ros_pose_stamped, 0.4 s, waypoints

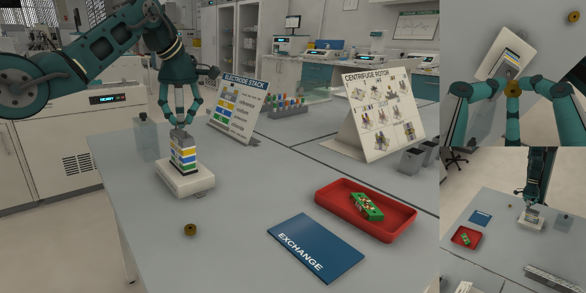R 530 155 189, 0 0 -100, -99 -15 0, 20, tips 0 -18 151, 15 9 151, -16 9 152. Base. Camera 328 -419 385, 44 80 -41, 88 -48 0
pose: {position: {x: 0.5303, y: 0.1545, z: 0.1886}, orientation: {x: 0.759, y: -0.651, z: 0.001, w: 0.001}}
gripper: {position: 0.0198}
thumb: {thumb_x: 0.0000, thumb_y: -0.0184, thumb_z: 0.1515}
index: {index_x: 0.0154, index_y: 0.0089, index_z: 0.1513}
middle: {middle_x: -0.0159, middle_y: 0.0092, middle_z: 0.1521}
base: {forward: 0.0000, left: 0.0000, turn_left: 0.000}

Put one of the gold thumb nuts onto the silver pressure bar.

pose: {position: {x: 0.5362, y: 0.2149, z: 0.1888}, orientation: {x: 0.800, y: -0.600, z: -0.002, w: -0.001}}
gripper: {position: 0.0053}
thumb: {thumb_x: 0.0000, thumb_y: -0.0096, thumb_z: 0.1475}
index: {index_x: 0.0047, index_y: 0.0027, index_z: 0.1457}
middle: {middle_x: -0.0034, middle_y: 0.0014, middle_z: 0.1455}
base: {forward: -0.0001, left: 0.0000, turn_left: 0.000}
